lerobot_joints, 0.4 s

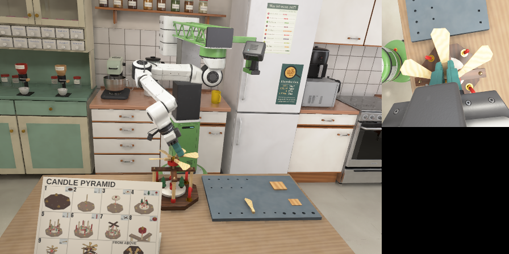R joints 101 94 -105 121 115 -61 -71, 641 -245 231, 10 49 -86, 98 -18 1, 11. Torso joints 528. Base. Camera 1811 -602 834, -88 30 -36, 30 95 6
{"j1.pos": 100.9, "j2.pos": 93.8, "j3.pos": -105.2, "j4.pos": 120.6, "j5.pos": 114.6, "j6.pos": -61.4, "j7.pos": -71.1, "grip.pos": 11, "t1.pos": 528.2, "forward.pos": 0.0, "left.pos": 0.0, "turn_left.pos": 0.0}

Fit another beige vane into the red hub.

{"j1.pos": 100.6, "j2.pos": 93.1, "j3.pos": -106.1, "j4.pos": 120.3, "j5.pos": 113.5, "j6.pos": -60.9, "j7.pos": -70.8, "grip.pos": 0, "t1.pos": 528.3, "forward.pos": 0.2, "left.pos": -0.1, "turn_left.pos": 0.0}
